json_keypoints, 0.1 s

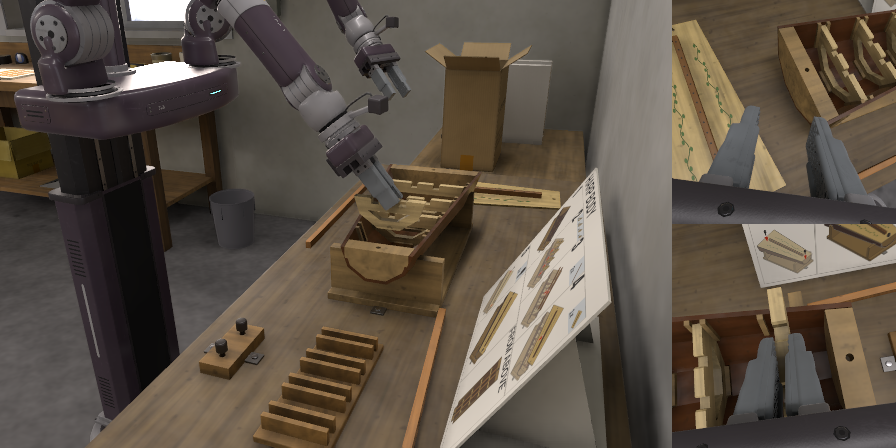R 618 -103 184, 63 4 -77, 8 -100 1, 10. L 461 355 268, 65 -31 -69, -43 -90 0, 40. Base. Camera 920 -926 516, -40 82 -40, 90 43 -2
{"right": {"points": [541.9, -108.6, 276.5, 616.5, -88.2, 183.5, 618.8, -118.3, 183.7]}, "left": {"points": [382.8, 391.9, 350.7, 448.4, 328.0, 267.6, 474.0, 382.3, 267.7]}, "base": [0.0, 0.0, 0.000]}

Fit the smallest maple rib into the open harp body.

{"right": {"points": [541.0, -92.3, 250.5, 615.9, -76.3, 157.6, 617.5, -96.5, 157.6]}, "left": {"points": [382.9, 391.9, 350.7, 448.5, 327.9, 267.6, 474.1, 382.1, 267.7]}, "base": [0.0, 0.1, 0.000]}
